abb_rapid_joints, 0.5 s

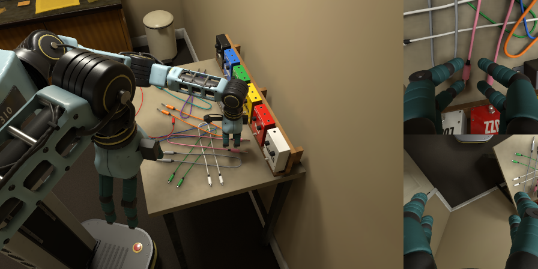R joints 123 21 -92 92 121 -98 -18, 411 -31 445, 0 0 -100, 0 100 0, 112, tips 19 -66 131, 19 66 131, -19 66 131, -19 -66 131. L joints 35 41 -32 70 50 -91 -69, 513 383 60, -3 -1 -100, -22 98 0, 17, tips 18 17 131, 19 -17 131, -19 -17 131, -19 17 131. Torso joints 756. Base. Camera 594 -248 888, -17 60 -78, 97 23 -4
T_ROB_R: MoveAbsJ [122.9,21.2,-92.4,91.9,121.1,-98.4,-17.6], vmax, fine, tool0;
T_ROB_R: g_MoveTo 111.7;
T_ROB_R: Set_thumb [18.6,-65.9,131.2];
T_ROB_R: Set_index [18.6,65.7,131.2];
T_ROB_R: Set_middle [-18.6,65.7,131.2];
T_ROB_R: Set_ring [-18.6,-65.7,131.2];
T_ROB_L: MoveAbsJ [35.3,41.5,-31.6,70.2,50.3,-91.1,-68.8], vmax, fine, tool0;
T_ROB_L: g_MoveTo 17.3;
T_ROB_L: Set_thumb [18.2,16.8,131.2];
T_ROB_L: Set_index [18.6,-16.8,131.1];
T_ROB_L: Set_middle [-18.6,-16.9,131.1];
T_ROB_L: Set_ring [-18.6,17.2,131.0];
Set_torso [756.4];
Set_base [0.0,0.0,0.0];

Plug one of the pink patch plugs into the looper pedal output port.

T_ROB_L: MoveAbsJ [34.8,40.1,-34.1,67.0,49.9,-87.1,-77.9], vmax, fine, tool0;
T_ROB_L: g_MoveTo 17.6;
T_ROB_L: Set_index [18.6,-17.1,131.2];
T_ROB_L: Set_middle [-18.6,-17.0,131.4];
T_ROB_L: Set_ring [-18.6,17.4,131.1];
